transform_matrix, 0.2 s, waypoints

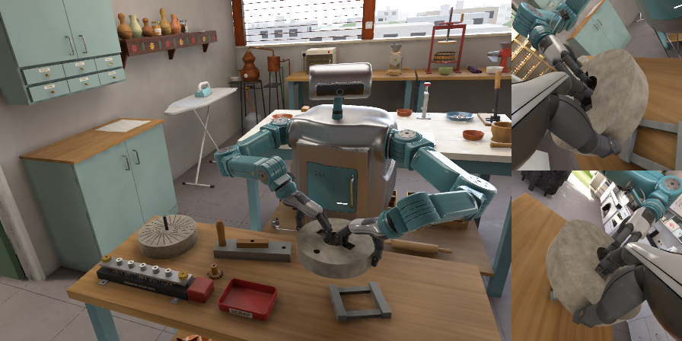R 512 90 187, 2 14 -99, 14 98 14, 68, tips 16 6 125, 21 89 125, 5 90 125. L 533 227 186, -3 -14 -99, 14 98 -14, 68, tips 16 -5 125, 20 -88 125, 5 -89 125. Base. Camera 1263 425 756, -75 -52 -40, -54 84 -7
right matrix: -0.990 0.142 0.023 0.512 0.144 0.980 0.138 0.090 -0.003 0.140 -0.990 0.187; gripper: 0.068; thumb: 0.016 0.006 0.125; index: 0.021 0.089 0.125; middle: 0.005 0.090 0.125
left matrix: -0.990 0.141 -0.027 0.533 0.143 0.980 -0.137 0.227 0.007 -0.140 -0.990 0.186; gripper: 0.068; thumb: 0.016 -0.005 0.125; index: 0.020 -0.088 0.125; middle: 0.005 -0.089 0.125
base: 0.000 0.000 0.000

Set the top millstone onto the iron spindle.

right matrix: -0.992 0.120 0.026 0.518 0.123 0.980 0.159 0.042 -0.006 0.161 -0.987 0.200; gripper: 0.054; thumb: 0.017 0.039 0.120; index: 0.020 0.068 0.124; middle: 0.004 0.076 0.123
left matrix: -0.993 0.115 -0.022 0.535 0.117 0.981 -0.155 0.181 0.003 -0.156 -0.988 0.200; gripper: 0.054; thumb: 0.017 -0.040 0.120; index: 0.020 -0.067 0.124; middle: 0.004 -0.077 0.123
